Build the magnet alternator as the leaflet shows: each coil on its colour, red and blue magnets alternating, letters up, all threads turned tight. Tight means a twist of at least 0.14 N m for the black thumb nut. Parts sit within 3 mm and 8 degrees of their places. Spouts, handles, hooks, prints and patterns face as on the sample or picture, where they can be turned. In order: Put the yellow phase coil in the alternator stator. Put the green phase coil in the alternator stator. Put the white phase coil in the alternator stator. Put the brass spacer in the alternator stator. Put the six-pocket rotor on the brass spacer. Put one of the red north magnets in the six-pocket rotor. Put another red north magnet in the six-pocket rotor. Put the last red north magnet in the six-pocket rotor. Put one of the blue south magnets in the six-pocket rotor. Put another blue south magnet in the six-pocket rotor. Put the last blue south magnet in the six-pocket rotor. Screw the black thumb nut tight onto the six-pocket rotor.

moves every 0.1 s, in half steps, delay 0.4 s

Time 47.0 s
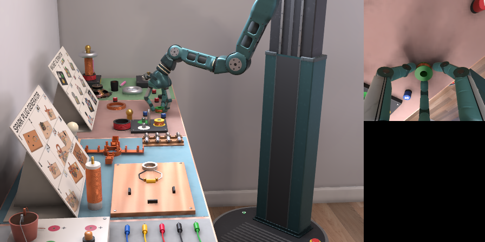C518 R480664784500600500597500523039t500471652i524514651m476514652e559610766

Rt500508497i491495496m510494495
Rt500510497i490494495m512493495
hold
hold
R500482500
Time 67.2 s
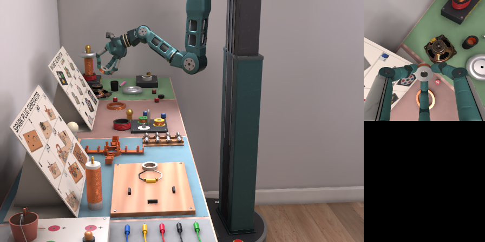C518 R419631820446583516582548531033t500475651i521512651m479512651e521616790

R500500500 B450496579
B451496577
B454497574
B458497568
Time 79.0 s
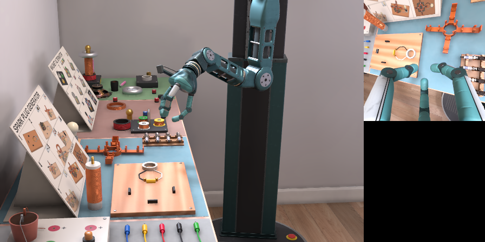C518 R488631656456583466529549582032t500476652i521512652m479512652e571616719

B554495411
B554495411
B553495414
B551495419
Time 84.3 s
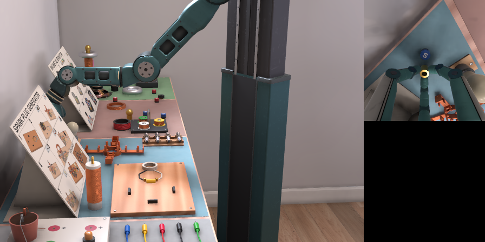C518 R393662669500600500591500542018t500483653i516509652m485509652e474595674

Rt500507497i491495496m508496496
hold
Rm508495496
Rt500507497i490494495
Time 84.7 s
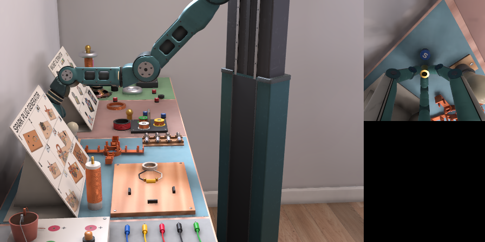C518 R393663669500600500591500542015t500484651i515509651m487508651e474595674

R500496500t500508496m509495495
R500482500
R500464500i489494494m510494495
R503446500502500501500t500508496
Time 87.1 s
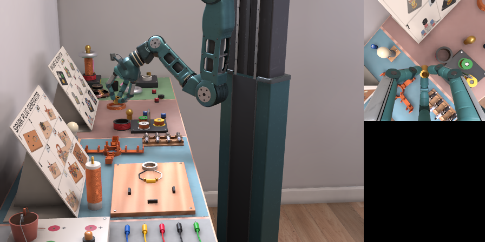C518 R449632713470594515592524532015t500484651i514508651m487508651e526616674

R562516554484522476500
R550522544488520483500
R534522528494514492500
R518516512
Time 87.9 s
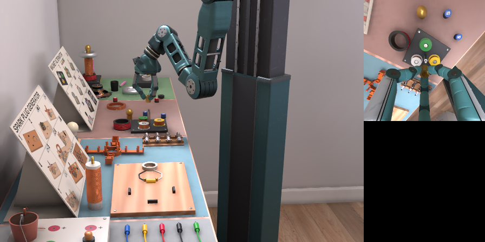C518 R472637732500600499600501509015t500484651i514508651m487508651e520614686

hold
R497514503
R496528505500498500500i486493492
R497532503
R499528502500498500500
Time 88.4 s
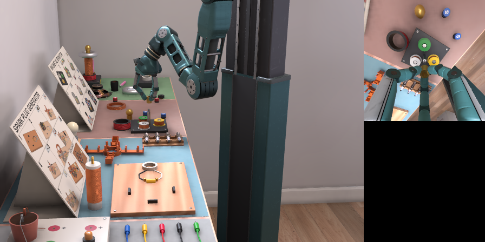C518 R472637732500600500600500508015t500484651i514508651m487508651e520614686

R500524500i486494493
R503524500
R501532498
R500542500
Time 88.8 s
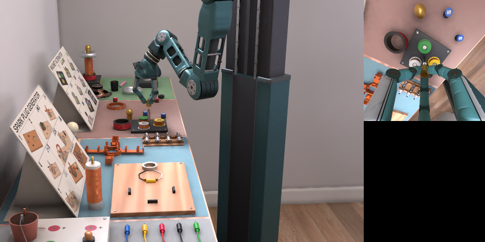C518 R471642733500600500600500509015t500484651i514508651m487508651e521614685

R500552500
R500554500i486494493
R500544500i486494493
R500530500i486494493
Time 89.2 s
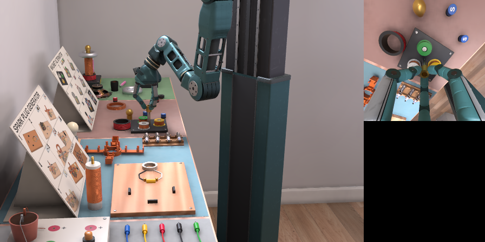C518 R471649733500600500600500510015t500484651i514508651m487508651e523615683

R501514498i486494493
R501504498i486494493
Ri486494493
R500500500i486494493
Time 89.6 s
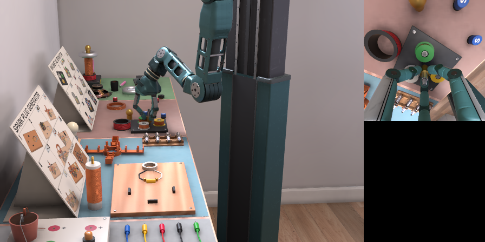C518 R471659733501600500600499510015t500484651i514508651m487508651e524615681

Rt500508497i489495495m509495496
Rt500503499i496498499m503498499
R500498500500498500500t500499500i501500500m499500500
Rt500499500
Rt500498499i501501499m499501499
Rt500498500i502501500m498501500
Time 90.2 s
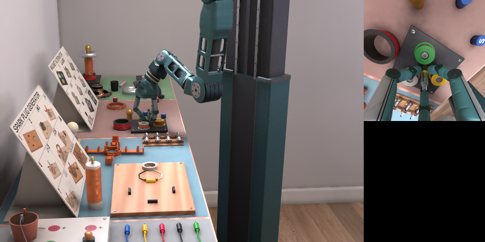C518 R471660733500600500600500510015t500484651i514508651m487508651e524615680

Rt500498500i502501500m498501500
R500498500
R500484500t500497501m498501501
R500466500i502501501m497502501
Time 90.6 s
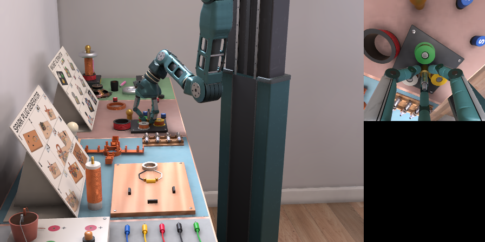C518 R471660733500600500599500511019t500482651i516509651m485509651e524615680

R498448499503500503500t500497501
R495438496505498507500t500496501i503502501m496502501
R488440493513496513500t500494500i505503500m495503500
R480448489522492521500
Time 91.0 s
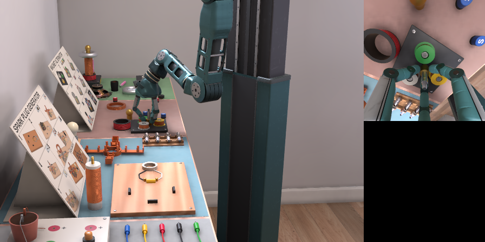C518 R471658733500600500599500511024t500480652i518510651m483510651e524615681

R471458481524488525500i503502500m497502500
R465468476525486526500
R461478475524486528500
R458484476521486528500
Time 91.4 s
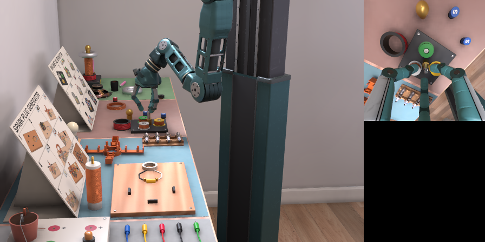C518 R469645732493600507599506513033t500474653i522512652m478512652e525615679

R457488477520486527500
R457494477519486524500
R461498478513486519500
R466498482508488512500
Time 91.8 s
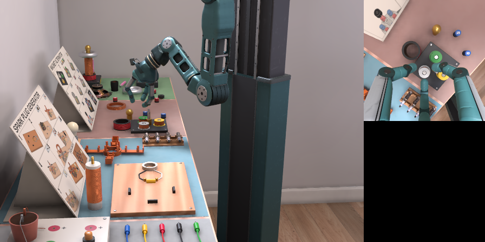C518 R461639728473594523594521525038t500472652i523514652m477514652e531616670

R479498491
R493500496500498503500
hold
R502500501
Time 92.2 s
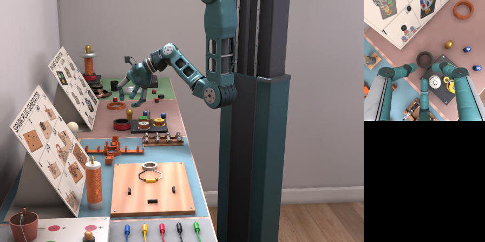C518 R452637723457585529587532537038t500472652i523514652m476514652e534616666

B499500501
B495500507
B486500520
B475499536
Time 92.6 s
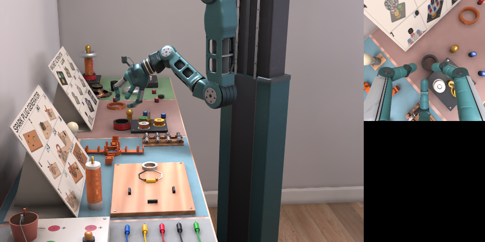C518 R450637722454584529586533539038t500472652i523514652m476514652e534616666

R504498501 B464498549
B456498559
B451497566
B447497573
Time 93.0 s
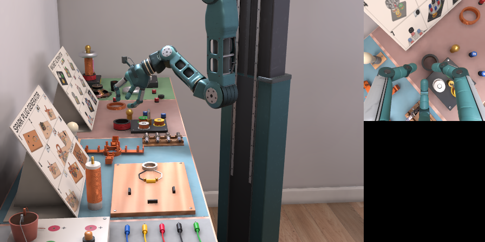C518 R451637721454584528585533542038t500472652i523514652m476514652e539616670

R497502500 B445496576
B446496575
B449496571
B454497562
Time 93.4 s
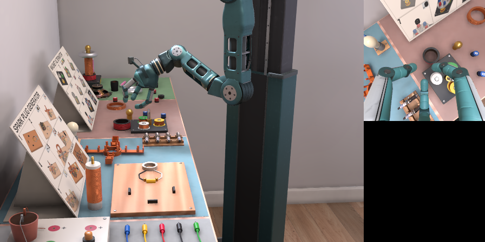C518 R460637717449584519576533556038t500472652i523514652m476514652e556616683

B460498553
B469498542
B479499529
B490499514
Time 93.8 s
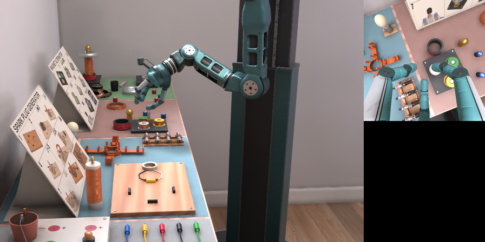C518 R470637714446584507562533571038t500472652i523514652m476514652e571616701

R498500499 B501499505
B511499507
B520500514
B528500522
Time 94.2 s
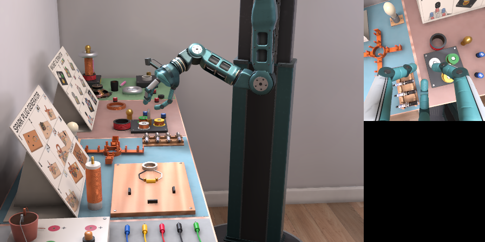C518 R475637715446584501553533578038t500472652i523514652m476514652e576616711

R499500494 B537501528
B545501532
B553502536
R499502494 B559502539
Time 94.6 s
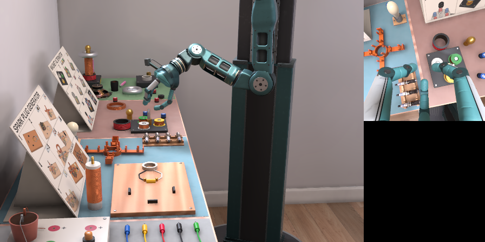C518 R474637708446584500552533579038t500472652i523514652m476514652e574616704

B564503543
B567503544
B570503545
B571503545
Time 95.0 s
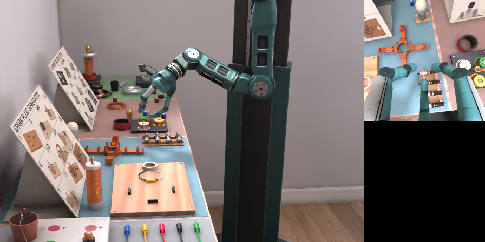C518 R471637679446584495544533583038t500472652i523514652m476514652e571616683

B572504547
B571504546
B569503542
B565503539
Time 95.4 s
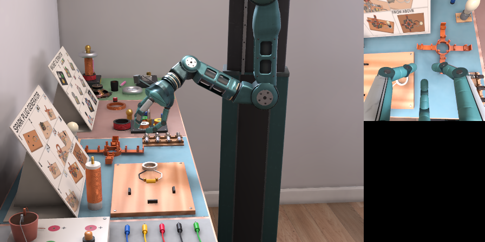C518 R471637638447584488534533588038t500472652i523514652m476514652e571616654

B560503537
B554502534
B548502528
B540502524
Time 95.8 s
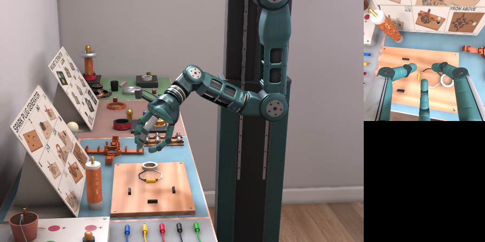C518 R478637596449584482522533592038t500472652i523514652m476514652e574616626

B532501519
R499498504 B523501512
B514501507
hold
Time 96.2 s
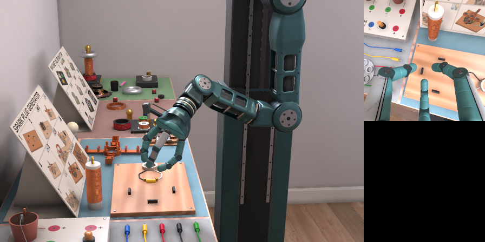C518 R486637565451584477512533594038t500472652i523514652m476514652e578616606

hold
R499500504
hold
hold
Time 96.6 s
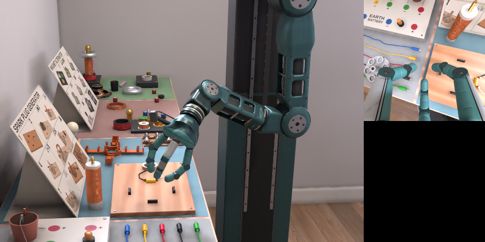C518 R490637554452584475509533594038t500472652i523514652m476514652e580616600

R510500485500496500500 B500500500
R520500473500490500500
R535500454500482500500
R547500440500476500500
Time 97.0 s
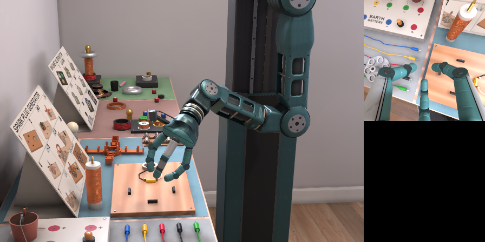C518 R489637555452584475509533594038t500472652i523514652m476514652e580616600

R556500429500472500500
R559500422500470500500
R561504420498468499500
R558512423498470499500
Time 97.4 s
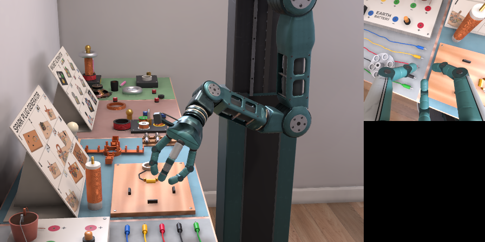C518 R495637548454584471501533594038t500472652i523514652m476514652e581615601

R553522430501472496500
R545532436504476495500
R532532451504482495500
R523526469504488495500
